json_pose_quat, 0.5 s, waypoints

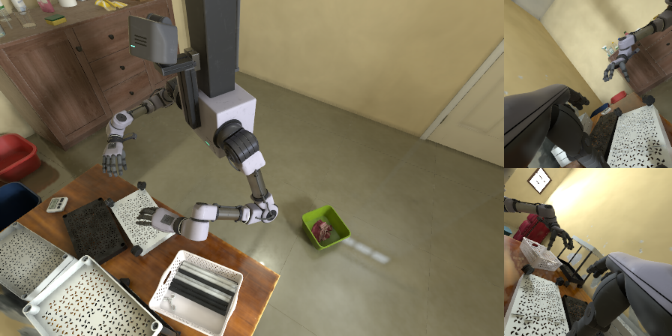R 404 -206 544, 25 56 -79, 32 72 61, 96, tips 15 -13 123, 26 106 124, 5 106 125, -16 106 122, -39 101 104. L 383 123 545, 33 -52 -79, -42 67 -62, 96, tips 15 12 123, 26 -105 124, 5 -106 125, -16 -106 122, -40 -102 103. Base. Camera 411 672 1426, -45 -46 -76, -78 63 8
{"right": {"position": [0.404, -0.206, 0.544], "rotation": [0.067, 0.196, 0.925, 0.317], "gripper": 0.096, "thumb": [0.015, -0.013, 0.123], "index": [0.026, 0.106, 0.124], "middle": [0.005, 0.106, 0.125], "ring": [-0.016, 0.106, 0.122], "little": [-0.039, 0.101, 0.104]}, "left": {"position": [0.383, 0.123, 0.545], "rotation": [0.090, -0.261, 0.909, -0.312], "gripper": 0.096, "thumb": [0.015, 0.012, 0.123], "index": [0.026, -0.105, 0.124], "middle": [0.005, -0.106, 0.125], "ring": [-0.016, -0.106, 0.122], "little": [-0.040, -0.102, 0.103]}, "base": [0.000, 0.000, 0.000]}

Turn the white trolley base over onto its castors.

{"right": {"position": [0.421, -0.187, 0.406], "thumb": [0.015, -0.013, 0.122], "index": [0.026, 0.105, 0.125], "little": [-0.040, 0.102, 0.103]}, "left": {"position": [0.402, 0.103, 0.406], "rotation": [0.090, -0.262, 0.909, -0.312]}}
